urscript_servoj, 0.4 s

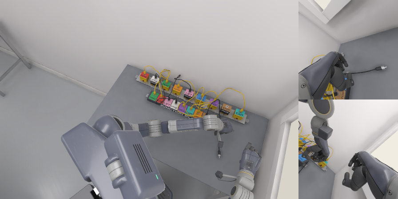R joints 73 36 -71 114 49 -42 -20, 553 -200 243, 66 15 -74, 63 44 64, 11, tips 18 28 107, 17 65 108, 6 44 74, -10 40 66, -22 39 60. L joints -9 47 -32 72 13 -76 12, 588 -55 119, 5 6 -100, -88 47 -1, 11, tips 17 -29 106, 17 -66 108, 6 -43 74, -10 -40 66, -21 -39 60. Torso joints 640. Base. Camera 46 -133 1236, 28 40 -87, 78 -62 -3
servoj([1.2705, 0.6206, -1.2374, 1.9877, 0.8477, -0.7389, -0.3438]) # right
rq_move(226) # right
set_thumb([0.018, 0.028, 0.107]) # right
set_index([0.017, 0.065, 0.108]) # right
set_middle([0.006, 0.044, 0.074]) # right
set_ring([-0.010, 0.040, 0.066]) # right
set_little([-0.022, 0.039, 0.060]) # right
servoj([-0.1578, 0.8229, -0.5562, 1.2596, 0.2206, -1.3332, 0.2023]) # left
rq_move(226) # left
set_thumb([0.017, -0.029, 0.106]) # left
set_index([0.017, -0.066, 0.108]) # left
set_middle([0.006, -0.043, 0.074]) # left
set_ring([-0.010, -0.040, 0.066]) # left
set_little([-0.021, -0.039, 0.060]) # left
set_torso([0.640])
set_base([0.000, 0.000, 0.0000])

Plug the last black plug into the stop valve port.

set_index([0.018, 0.065, 0.108]) # right
servoj([-0.1267, 0.7976, -0.4483, 1.1725, 0.5376, -1.2517, 0.0088]) # left
rq_move(227) # left
set_index([0.017, -0.065, 0.108]) # left
set_middle([0.006, -0.044, 0.075]) # left
set_base([0.000, 0.000, 0.0001])
